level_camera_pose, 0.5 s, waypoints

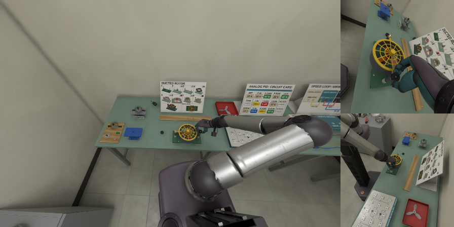R 235 785 438, 1 100 -1, -85 1 53, 21, tips 15 28 124, 23 63 125, 6 64 125, -10 41 57, -21 41 52. Base. Head -10 52. Camera 901, 0 79 62, 100 0 0
R559696360501600499415501553021t500500500i500500500m500500500r500500500l500500500 B500500500 E500500

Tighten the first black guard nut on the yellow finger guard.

R559696360499600500534500594006t502525491i498490497m500489496r500503498 E501499
